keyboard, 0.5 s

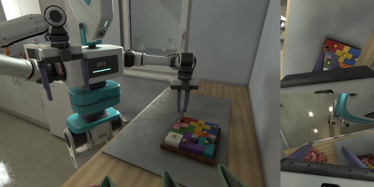R -271 233 589, 0 100 0, 76 0 65, 128. L 210 412 773, 0 100 0, 100 0 -4, 24. Base. Camera 537, 0 38 92, 100 1 0

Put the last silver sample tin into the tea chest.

L> a1 f12 w1 x24
